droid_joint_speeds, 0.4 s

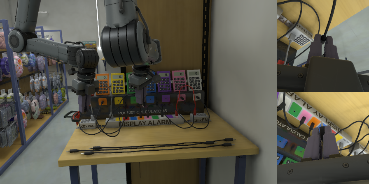R joints -9 14 -35 105 -36 -69 -29, 302 -17 942, 17 26 -95, -96 -18 -22, 10. L joints -15 26 -58 113 -29 -97 3, 97 99 925, -5 23 -97, -100 -5 4, 10. Torso joints 669. Base. Camera -306 -734 1185, 62 75 -22, 76 -65 -4

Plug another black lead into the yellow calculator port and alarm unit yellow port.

[-0.19, -0.27, 0.05, -0.05, -0.03, 0.34, 0.28, 1.00, 0.12, 0.16, -0.07, 0.19, -0.25, -0.03, -0.27, 1.00, -0.002, 0.000, 0.000, 0.000]
